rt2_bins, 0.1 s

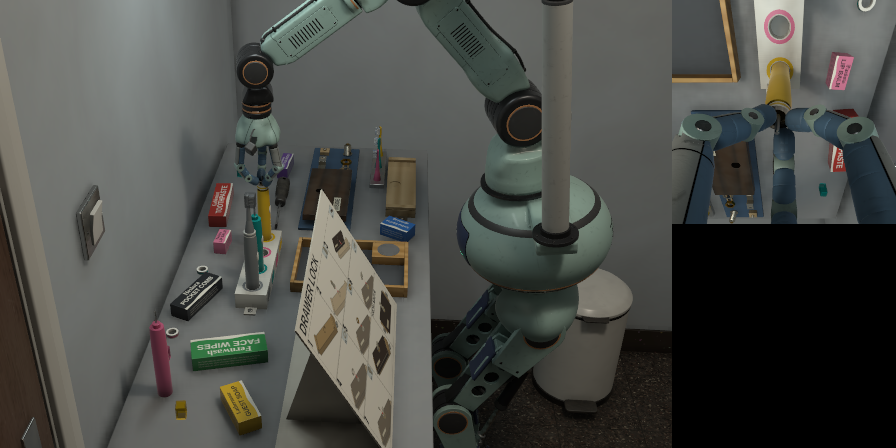R 510 93 182, 0 1 -100, 87 -50 0, 9, tips 0 -16 146, 9 5 144, -10 6 144. Base. Camera 226 1716 1099, 6 -84 -53, -100 -8 0

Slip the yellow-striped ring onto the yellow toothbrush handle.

0 128 128 128 128 128 128 255 128 128 128 128 128 128 128 128 128 128 128 128
